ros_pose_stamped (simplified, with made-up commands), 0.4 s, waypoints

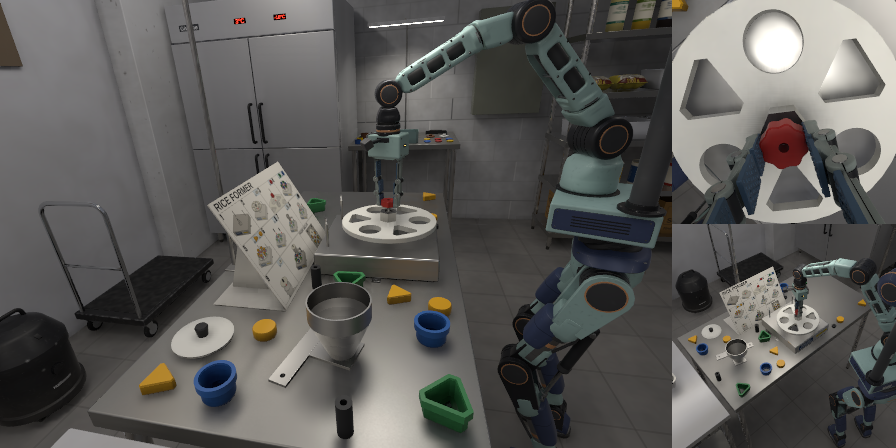R 483 320 179, 0 0 -100, 100 2 0, 38. Base. Camera 39 1171 502, 55 -74 -38, -81 -58 -6
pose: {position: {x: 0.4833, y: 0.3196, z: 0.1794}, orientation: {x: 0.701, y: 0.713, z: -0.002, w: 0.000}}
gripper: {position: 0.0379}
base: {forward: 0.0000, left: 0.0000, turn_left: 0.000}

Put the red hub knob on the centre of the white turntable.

pose: {position: {x: 0.4831, y: 0.3193, z: 0.1707}, orientation: {x: 0.702, y: 0.713, z: -0.002, w: 0.000}}
gripper: {position: 0.0281}
